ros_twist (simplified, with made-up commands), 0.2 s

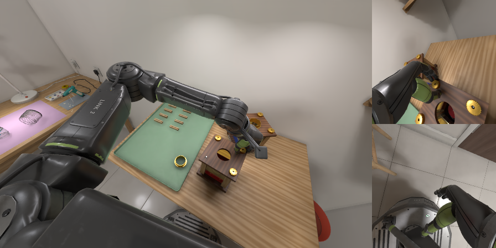R -63 -312 445, 37 52 -77, -37 -67 -64, 96, tips 15 -12 123, 21 106 124, 4 106 125, -13 107 122, -28 104 102. L 390 -99 1016, -1 1 -100, -61 79 1, 31, tips 15 -24 124, 23 -70 125, 6 -70 125, -10 -40 66, -21 -39 59. Base. Head 19 48. Camera 94 24 1423, 63 22 -74, 32 -95 0

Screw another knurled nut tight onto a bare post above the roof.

right_twist: {linear: {x: 0.000, y: 0.000, z: 0.000}, angular: {x: 0.00, y: 0.00, z: 0.00}}
right_gripper: {position: 0.096}
right_thumb: {thumb_x: 0.000, thumb_y: 0.000, thumb_z: 0.000}
right_index: {index_x: 0.000, index_y: 0.000, index_z: 0.000}
right_middle: {middle_x: 0.000, middle_y: 0.000, middle_z: 0.000}
right_ring: {ring_x: 0.000, ring_y: 0.000, ring_z: 0.000}
right_little: {little_x: 0.000, little_y: 0.000, little_z: 0.000}
left_twist: {linear: {x: 0.005, y: 0.001, z: 0.002}, angular: {x: 0.00, y: 0.00, z: 1.77}}
left_gripper: {position: 0.031}
left_thumb: {thumb_x: 0.000, thumb_y: 0.000, thumb_z: 0.000}
left_index: {index_x: 0.000, index_y: 0.000, index_z: 0.000}
left_middle: {middle_x: 0.000, middle_y: 0.000, middle_z: 0.000}
left_ring: {ring_x: 0.000, ring_y: 0.000, ring_z: 0.000}
left_little: {little_x: 0.000, little_y: 0.000, little_z: 0.000}
cmd_vel: {linear: {x: 0.000, y: 0.000}, angular: {z: 0.00}}
head: {pan: 0.00, tilt: 0.00}
